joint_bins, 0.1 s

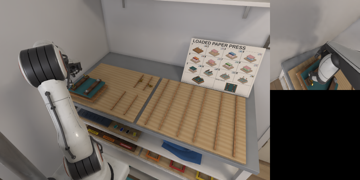R joints -51 11 106 -36 34 32, 480 465 103, 2 0 -100, 87 50 2, 43, tips 19 23 173, 21 112 176, 9 62 105, -14 57 94, -30 55 84. Torso joints 444. Base. Camera -103 -316 742, 66 36 -66, 44 -90 -5

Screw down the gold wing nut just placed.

131 127 129 132 126 123 69 128 129 128 128 128 128 128 128 128 128 128 128 128 128 128 128 128 128 128
